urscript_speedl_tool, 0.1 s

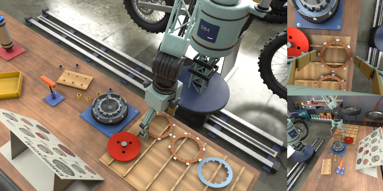R 117 931 664, 0 100 1, 68 -1 74, 161. Base. Camera 960, 4 75 66, 100 -6 0

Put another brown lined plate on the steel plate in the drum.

speedl(in_tool([0.000, 0.001, 0.007, 0.06, 0.02, 0.00]), a=5)
rq_move(47)
set_base([0.000, 0.000, 0.00])
